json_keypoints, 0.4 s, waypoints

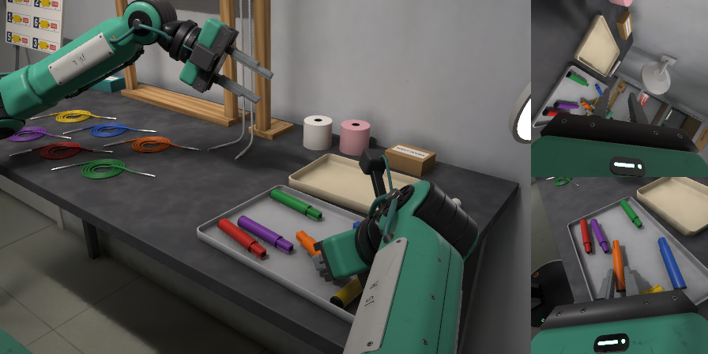R 546 -403 28, 31 69 -65, 92 -40 0, 18. L 690 -166 190, 35 -81 -46, 35 -34 87, 34. Camera 52 -691 435, 70 56 -45, 62 -78 -1
{"right": {"points": [509.2, -485.9, 106.9, 528.7, -395.2, 28.4, 563.5, -410.5, 28.6]}, "left": {"points": [647.6, -68.0, 245.0, 699.5, -174.7, 212.9, 680.7, -156.3, 166.1]}}

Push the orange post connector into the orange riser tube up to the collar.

{"right": {"points": [509.5, -485.3, 100.2, 521.8, -391.6, 21.6, 570.4, -412.9, 21.7]}, "left": {"points": [647.2, -67.8, 245.2, 699.1, -174.6, 213.1, 680.3, -156.1, 166.3]}}
